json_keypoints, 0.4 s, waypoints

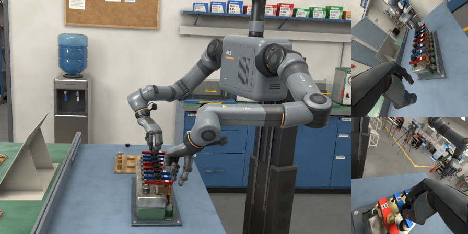R 432 -125 181, -2 1 -100, -20 98 1, 17, tips 16 29 123, 25 63 125, 6 63 125, -14 43 56. L 539 300 216, 17 4 -98, -25 97 0, 13, tips 16 -26 123, 25 -67 125, 6 -43 74, -13 -40 67. Base. Camera 1129 1417 719, -44 -87 -23, -89 45 5
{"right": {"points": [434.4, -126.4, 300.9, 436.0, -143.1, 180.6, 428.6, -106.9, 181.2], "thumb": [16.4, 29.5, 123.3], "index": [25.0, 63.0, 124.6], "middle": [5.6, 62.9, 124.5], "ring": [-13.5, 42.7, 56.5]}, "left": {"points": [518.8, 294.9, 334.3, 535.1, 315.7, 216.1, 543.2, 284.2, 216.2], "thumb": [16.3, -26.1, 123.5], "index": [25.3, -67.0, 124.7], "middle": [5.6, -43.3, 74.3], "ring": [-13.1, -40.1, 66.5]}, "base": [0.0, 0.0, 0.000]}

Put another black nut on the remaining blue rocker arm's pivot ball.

{"right": {"points": [431.2, -126.4, 298.9, 424.2, -132.9, 178.7, 438.3, -115.8, 179.0], "thumb": [17.9, 38.6, 120.9], "index": [25.0, 58.4, 123.4], "middle": [5.6, 59.1, 123.3], "ring": [-13.4, 42.8, 56.4]}, "left": {"points": [518.3, 294.3, 334.7, 534.6, 315.4, 216.5, 542.9, 283.5, 216.6], "thumb": [16.4, -26.1, 123.5], "index": [25.2, -66.6, 124.7], "middle": [5.6, -43.3, 74.5], "ring": [-13.2, -40.4, 66.2]}, "base": [0.1, 0.0, 0.000]}
